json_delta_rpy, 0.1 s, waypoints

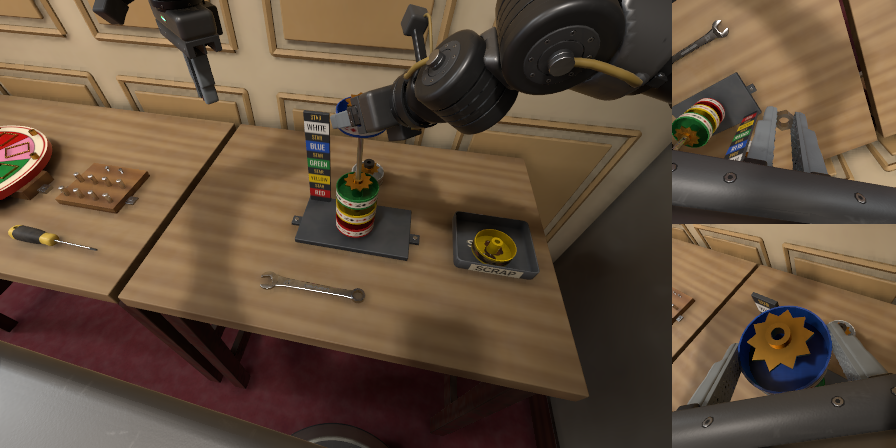R 571 95 299, 59 57 -57, 70 -72 0, 83. L 538 344 317, 0 0 -100, 59 80 0, 16. Base. Head 15 50. Camera 125 20 567, 62 16 -77, 26 -97 0

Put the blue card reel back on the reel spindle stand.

{"right": {"position": {"x": -1.0, "y": -0.2, "z": -4.6}, "rotation": {"roll": -1.5, "pitch": -0.9, "yaw": 0.0}, "grip": 0.73}, "left": {"position": {"x": -0.5, "y": -0.5, "z": 0.5}, "rotation": {"roll": 0.0, "pitch": 0.0, "yaw": -0.7}, "grip": 0.00}, "head": {"pan": -0.7, "tilt": 0.0}}
